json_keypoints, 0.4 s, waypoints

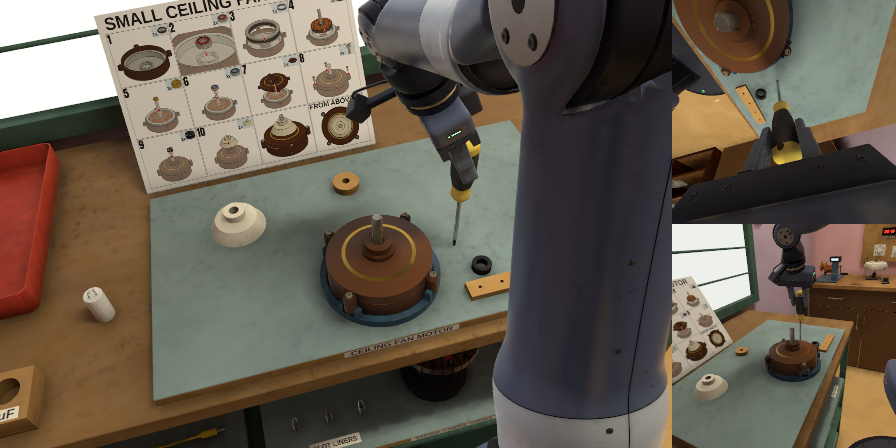R 421 -202 186, -11 -35 -93, 95 -32 1, 34. Base. Camera 22 190 674, 61 -31 -73, -53 -84 -8
{"arm": {"points": [433.5, -159.8, 297.6, 395.1, -193.2, 185.7, 446.3, -210.3, 186.2]}, "base": [0.0, 0.0, 0.000]}

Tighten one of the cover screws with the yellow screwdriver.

{"arm": {"points": [421.6, -194.1, 300.3, 394.7, -193.8, 180.5, 443.8, -210.3, 180.7]}}
